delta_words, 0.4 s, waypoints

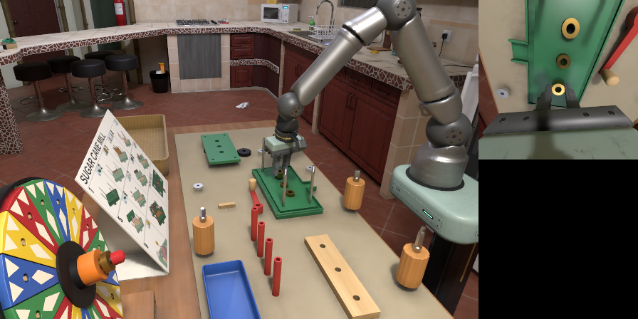R 133 528 985, -6 99 12, -89 0 -46, 24. Base. Camera 592, 0 45 90, 100 -1 0

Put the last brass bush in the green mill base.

R down 6 close 24
